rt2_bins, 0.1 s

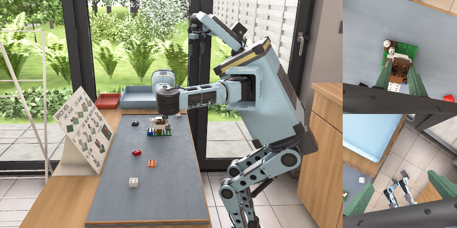R 459 -320 1111, 0 0 -100, -38 -93 0, 110. L 455 208 871, 0 1 -100, -45 89 0, 31. Base. Camera -136 1547 1446, 36 -86 -36, -92 -38 0

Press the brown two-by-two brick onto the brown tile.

0 128 128 128 128 128 128 0 128 128 127 128 128 128 205 128 128 128
